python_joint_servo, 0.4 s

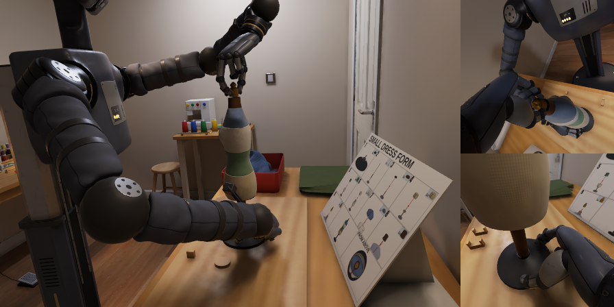R joints 44 47 -77 87 122 -34 -30, 458 -97 834, -36 54 -76, 76 64 9, 70, tips 20 4 124, 24 88 126, 8 90 124, -10 41 65, -21 40 58. L joints 98 3 -71 66 127 -103 -73, 443 -72 1227, 1 -1 -100, 85 52 0, 16, tips 16 -32 124, 24 -63 126, 6 -63 125, -10 -42 56, -22 -42 51. Torso joints 761. Base. Camera 394 -878 1270, 3 97 -25, 100 -5 -8
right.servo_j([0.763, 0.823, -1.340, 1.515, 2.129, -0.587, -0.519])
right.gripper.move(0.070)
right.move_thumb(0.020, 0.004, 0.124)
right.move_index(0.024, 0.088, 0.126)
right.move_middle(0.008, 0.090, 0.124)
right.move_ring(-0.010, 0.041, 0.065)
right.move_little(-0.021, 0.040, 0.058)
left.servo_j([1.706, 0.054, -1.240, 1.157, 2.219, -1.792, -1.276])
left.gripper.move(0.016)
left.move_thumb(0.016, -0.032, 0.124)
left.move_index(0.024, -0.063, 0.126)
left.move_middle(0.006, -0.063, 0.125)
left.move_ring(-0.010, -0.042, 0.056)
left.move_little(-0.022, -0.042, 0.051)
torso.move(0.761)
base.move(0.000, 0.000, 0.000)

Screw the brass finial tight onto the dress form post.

right.servo_j([0.753, 0.814, -1.344, 1.502, 2.127, -0.583, -0.528])
right.gripper.move(0.068)
right.move_thumb(0.015, 0.006, 0.124)
right.move_middle(0.006, 0.088, 0.126)
left.servo_j([1.812, -0.069, -1.413, 0.954, 2.358, -1.975, -1.693])
left.gripper.move(0.002)
left.move_thumb(0.015, -0.041, 0.122)
left.move_index(0.023, -0.057, 0.124)
left.move_middle(0.006, -0.058, 0.123)
left.move_ring(-0.010, -0.043, 0.056)
torso.move(0.760)
